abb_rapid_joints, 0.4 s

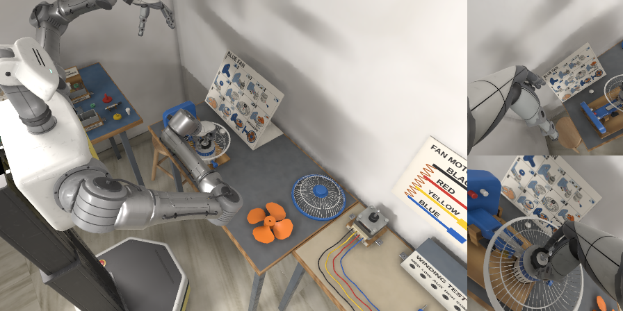R joints 51 17 -73 109 17 -93 82, 544 96 935, -1 1 -100, 98 18 -1, 29, tips 13 19 134, 17 81 135, 6 49 68, -11 47 60. L joints 45 87 -8 130 84 -93 52, 529 385 1314, 0 0 -100, -100 0 0, 104, tips 9 10 133, 25 -112 135, 7 -113 135, -11 -113 131. Torso joints 813. Base. Camera 122 -718 1959, 36 52 -77, 83 -56 1
T_ROB_R: MoveAbsJ [51.4,16.7,-73.3,109.1,17.4,-92.7,81.7], vmax, fine, tool0;
T_ROB_R: g_MoveTo 29.2;
T_ROB_R: Set_thumb [13.5,19.5,134.2];
T_ROB_R: Set_index [16.6,81.2,135.5];
T_ROB_R: Set_middle [6.5,48.6,68.2];
T_ROB_R: Set_ring [-10.6,47.0,60.2];
T_ROB_L: MoveAbsJ [44.8,87.4,-7.9,129.8,84.4,-92.7,52.5], vmax, fine, tool0;
T_ROB_L: g_MoveTo 103.7;
T_ROB_L: Set_thumb [8.8,9.9,133.1];
T_ROB_L: Set_index [24.9,-112.5,134.8];
T_ROB_L: Set_middle [6.5,-112.6,135.3];
T_ROB_L: Set_ring [-11.4,-113.3,131.3];
Set_torso [813.2];
Set_base [0.0,0.0,0.0];

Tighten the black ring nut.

T_ROB_R: MoveAbsJ [52.9,20.8,-74.7,110.9,20.7,-83.0,72.1], vmax, fine, tool0;
T_ROB_R: g_MoveTo 31.0;
T_ROB_R: Set_thumb [13.4,18.1,134.0];
T_ROB_R: Set_index [16.5,83.5,135.3];
T_ROB_R: Set_middle [6.5,48.7,68.2];
T_ROB_L: MoveAbsJ [45.1,87.2,-8.1,129.8,84.3,-92.9,52.6], vmax, fine, tool0;
Set_base [0.0,-0.1,0.0];
